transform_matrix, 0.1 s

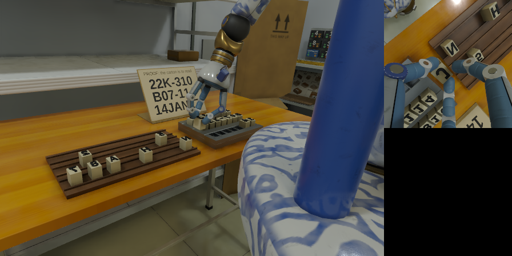R 376 255 98, -23 34 -91, 47 86 21, 24, tips 0 -23 146, 13 8 143, -18 12 146. Base. Camera -266 293 315, 93 -3 -37, -2 -100 5
matrix: -0.851 0.473 -0.226 0.376 0.385 0.857 0.343 0.255 0.356 0.205 -0.912 0.098; gripper: 0.024; thumb: 0.000 -0.023 0.146; index: 0.013 0.008 0.143; middle: -0.018 0.012 0.146
base: 0.000 0.000 0.000

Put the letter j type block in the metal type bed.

matrix: -0.855 0.466 -0.229 0.409 0.377 0.861 0.341 0.211 0.356 0.205 -0.912 0.098; gripper: 0.009; thumb: 0.000 -0.018 0.144; index: 0.013 0.007 0.143; middle: -0.014 0.006 0.144
